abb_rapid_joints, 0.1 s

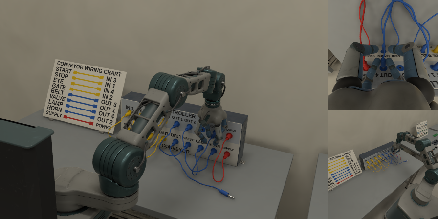R joints 84 -69 47 58 -5 62 -52, 620 -293 938, 22 -2 -98, 73 67 15, 34, tips 0 -30 158, 30 0 157, 0 23 159, -24 0 160. Torso joints 567. Base. Camera -749 -604 1625, 86 33 -38, 37 -93 5
MoveAbsJ [84.1,-69.1,46.6,58.3,-5.2,62.5,-52.2], vmax, fine, tool0;
g_MoveTo 34.3;
Set_thumb [0.0,-30.2,157.6];
Set_index [30.4,0.0,157.5];
Set_middle [0.0,23.0,159.4];
Set_ring [-23.9,0.0,159.6];
Set_torso [566.6];
Set_base [0.0,0.0,0.0];

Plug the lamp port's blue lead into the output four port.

MoveAbsJ [88.1,-72.9,45.6,61.4,-6.4,56.6,-51.8], vmax, fine, tool0;
g_MoveTo 34.2;
Set_thumb [0.0,-28.6,157.6];
Set_index [28.0,0.0,157.5];
Set_middle [0.0,24.4,159.1];
Set_ring [-25.4,0.0,159.4];
